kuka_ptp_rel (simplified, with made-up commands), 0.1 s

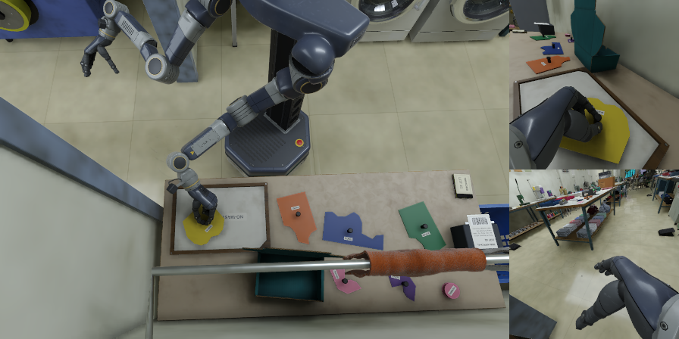R joints 6 62 85 89 -6 -99 -32, 499 -463 101, 44 56 -71, 78 -62 0, 96, tips 15 -12 123, 21 106 124, 4 106 125, -13 107 122, -28 104 102. L joints -38 46 45 58 -84 -84 138, 608 247 32, 59 35 -73, 51 -86 -1, 4, tips 15 -34 124, 16 -60 125, 6 -45 64, -10 -42 57, -22 -42 52. Torso joints 471. Base. Camera 593 498 1133, -22 -22 -95, -71 70 0

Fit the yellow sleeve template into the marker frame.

L: PTP_REL {A1 0.02, A2 -0.13, A3 0.00, A4 -0.15, A5 0.06, A6 0.09, A7 0.24}
L: GRIP(0.0)
